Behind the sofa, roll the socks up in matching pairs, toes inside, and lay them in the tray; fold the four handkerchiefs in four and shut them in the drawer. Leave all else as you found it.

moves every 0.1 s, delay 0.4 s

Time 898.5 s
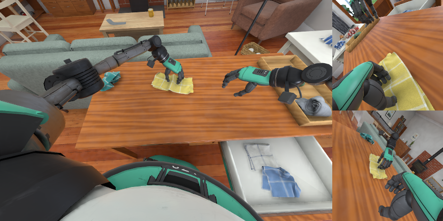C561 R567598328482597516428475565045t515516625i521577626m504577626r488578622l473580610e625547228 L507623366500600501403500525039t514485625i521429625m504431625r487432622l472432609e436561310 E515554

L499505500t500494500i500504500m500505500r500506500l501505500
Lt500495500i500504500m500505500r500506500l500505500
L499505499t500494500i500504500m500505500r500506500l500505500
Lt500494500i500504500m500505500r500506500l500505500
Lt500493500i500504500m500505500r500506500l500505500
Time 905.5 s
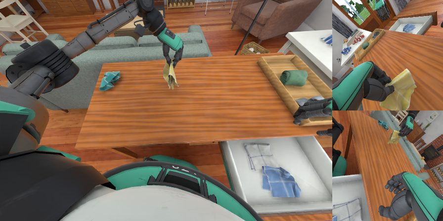C561 R611588281502600498426503568045t515516625i521577626m504577626r488578622l473580610e621520187 L505587358500600500403500525000t518461624i521447626m504456624r487453622l472451609e423549311 E515554

hold
hold
B499500501
B493498505
B481496514
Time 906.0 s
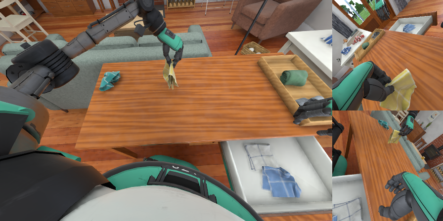C561 R611588281503600498426503568045t515516625i521577626m504577626r488578622l473580610e621520187 L505588358500600500403500525000t518461624i521447626m504456624r487453622l472451609e423549310 E515554

B468493523
B457489531
L499496495501500499500 B449486537
B442485543
L501500499 B439484546
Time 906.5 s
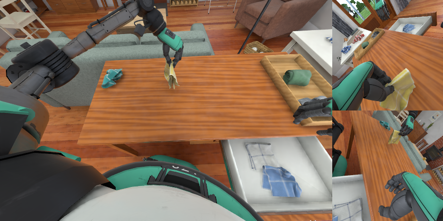C562 R610588281503600497426504568045t515516625i521577626m504577626r488578622l473580610e620520185 L505588357500600499403500525000t518461624i521447626m504456624r487453622l472451609e424549311 E515554

B438484546
B440484545
B444485541
B451487536
B461491529
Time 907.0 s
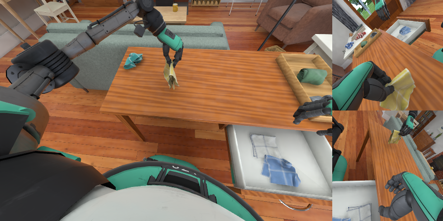C561 R611588281503600498426504568045t515516625i521577626m504577626r488578622l473580610e621520188 L505588358501600500403501525000t518461624i521447626m504456624r487453622l472451609e425549315 E515554

B473494520
B485497510
B495497503
B500493500
B501487500
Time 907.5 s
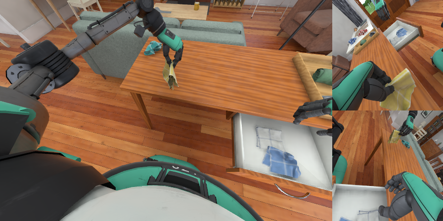C561 R611588282503600498426503568045t515516625i521577626m504577626r488578622l473580610e621520189 L505587358501600501403500525000t518461624i521447626m504456624r487453622l472451609e423549314 E515554

B500480500
B500474500
B500468500
B500462500
B500456500
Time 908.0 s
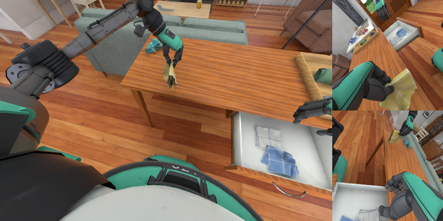C562 R611588281503600498426504568045t515516625i521577626m504577626r488578622l473580610e621520186 L505588358501600500403501525000t518461624i521447626m504456624r487453622l472451609e422549310 E515554

B501452500
B501448500
B500445500
B499442500
B500440500
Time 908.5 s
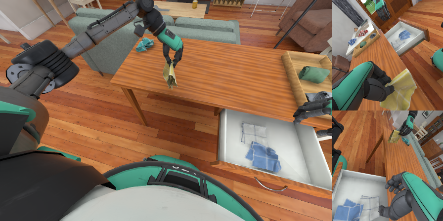C561 R611588281503600498426504568045t515516625i521577626m504577626r488578622l473580610e619520187 L505588358501600500403501525000t518461624i521447626m504456624r487453622l472451609e421549311 E515554

B500438500
B500438500
B500439500
B500440500
B500442500
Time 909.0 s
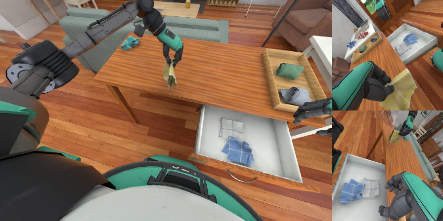C561 R611588281503600498426504568045t515516625i521577626m504577626r488578622l473580610e618520188 L505588358501600500403501525000t518461624i521447626m504456624r487453622l472451609e420549311 E515554

B500444500
B500448500
B500452501
B500457500
B500461500
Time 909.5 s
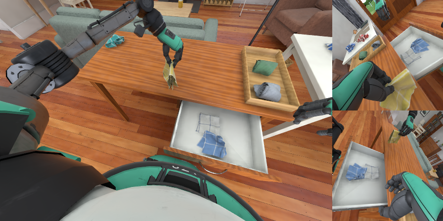C561 R610588281503600498426503568045t515516625i521577626m504577626r488578622l473580610e618520188 L505588358501600500403500525000t518461624i521447626m504456624r487453622l472451609e420549311 E515554

B500467500
B500473500
B500480500
B500487500
B500494500
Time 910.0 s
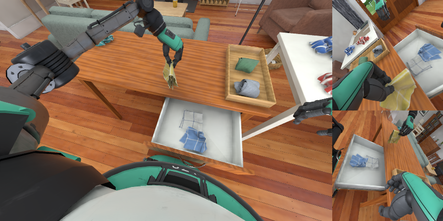C561 R610588281503600498426503568045t515516625i521577626m504577626r488578622l473580610e621520187 L505588358500600500403500525000t518461624i521447626m504456624r487453622l472451609e422549310 E515554

hold
hold
hold
hold
hold
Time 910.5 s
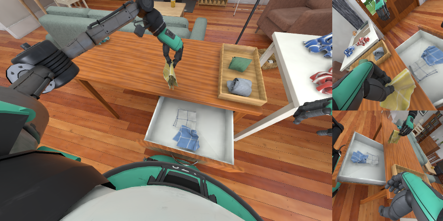C561 R610588281503600498426503568045t515516625i521577626m504577626r488578622l473580610e621520187 L505588358500600500403500525000t518461624i521447626m504456624r487453622l472451609e422549310 E515554

hold
hold
hold
hold
hold
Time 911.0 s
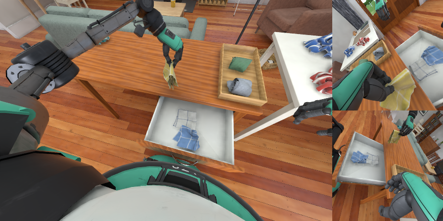C561 R610588281503600498426503568045t515516625i521577626m504577626r488578622l473580610e621520187 L505588358501600500403500525000t518461624i521447626m504456624r487453622l472451609e423549310 E515554

hold
hold
L501500498
L507500487
L514500475
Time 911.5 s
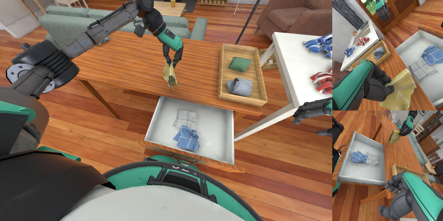C561 R611588281503600498426503568045t515516625i521577626m504577626r488578622l473580610e621520187 L505588358501600500403501525000t518461624i521447626m504456624r487453622l472451609e423549310 E515554

L518500469
L519500469
L520501470
L520501472
L521501472
L521501472
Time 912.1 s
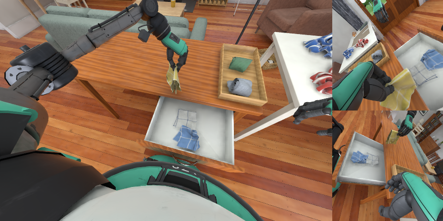C561 R611588281503600498426504568045t515516625i521577626m504577626r488578622l473580610e621520187 L509588351501600500403500525000t518461624i521447626m504456624r487453622l472451609e421550309 E515554

L522501473e509500503
L522502475e512499504
L523502475
L524502475499501500500
L525504475
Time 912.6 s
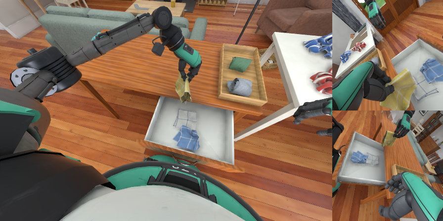C561 R611588281503600498426504568045t515516625i521577626m504577626r488578622l473580610e621520187 L521588334500600500403500525000t518461624i521447626m504456624r487453622l472451609e423552309 E515554

L525505475500500500500
L526507476
L526509477
L526510481
L526511484
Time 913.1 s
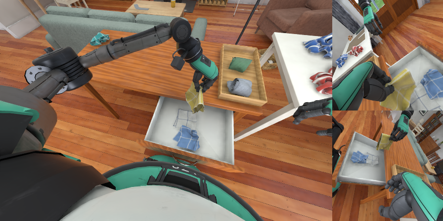C561 R611588281503600498426504568045t515516625i521577626m504577626r488578622l473580610e621520187 L534590321500600499404500526000t518461624i521447626m504456624r487453622l472451609e431553311 E515554

L526514488e523504501
L526517490e523504499
L525521492
L524524492
L523527492
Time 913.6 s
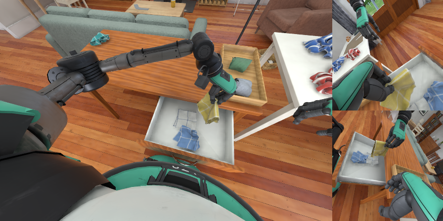C561 R611588281503600498426504568045t515516625i521577626m504577626r488578622l473580610e621520187 L548595310500600500403500526000t518461624i521447626m504456624r487453622l472451609e443557312 E515554

L522527493
L519528494
L517529495500500498500
L516530496
L514528496
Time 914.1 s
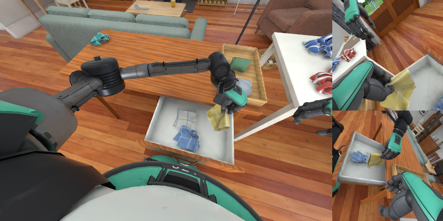C561 R611588281503600498426504568045t515516625i521577626m504577626r488578622l473580610e621520187 L561607306500600499403500526000t518461624i521447626m504456624r487453622l472451609e455561310 E515554

L508518497
hold
hold
hold
L500500500500500499500
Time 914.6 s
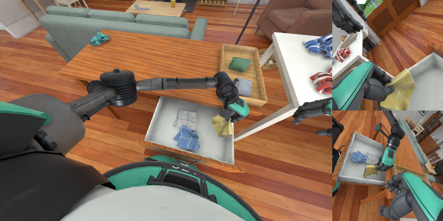C561 R611588281503600498426504568045t515516625i521577626m504577626r488578622l473580610e621520187 L571623303501600499403501526000t518461624i521447626m504456624r487453622l472451609e464567305 E515554

L500500500
hold
hold
hold
L498505501500499499500
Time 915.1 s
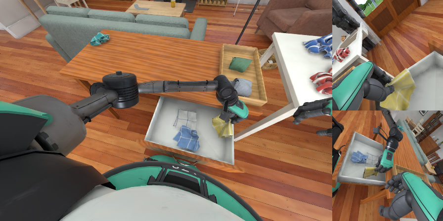C561 R611588281503600498426503568045t515516625i521577626m504577626r488578622l473580610e621520187 L571624303501600499403501526000t518461624i521447626m504456624r487453622l472451609e465568304 E515554

L496511502500499498500
L494513502499500497500
L494512501499500496500
L493511502499500496500e489505499
L492511502499500496500
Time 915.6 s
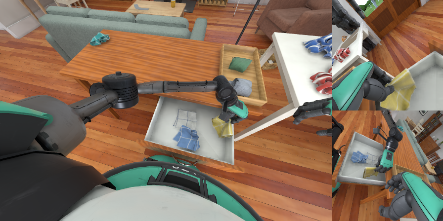C561 R611588281503600498426503568045t515516625i521577626m504577626r488578622l473580610e621520187 L571625303502600499403502526000t518461624i521447626m504456624r487453622l472451609e464569304 E515554

L492510502499500496500
L491510502499500496500
L489509503499500496500
L488509504499500495500
L488508503498500495500
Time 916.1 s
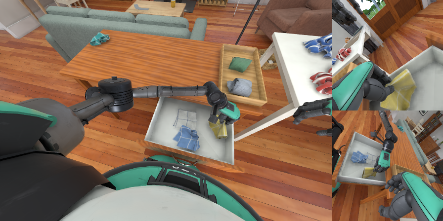C561 R611588281503600498426503568045t515516625i521577626m504577626r488578622l473580610e621520187 L568632304509600498404509525000t518461624i521447626m504456624r487453622l472451609e459572303 E515554

L488507503499500496500
L492504502
L497501501500500499500
L500500500
hold
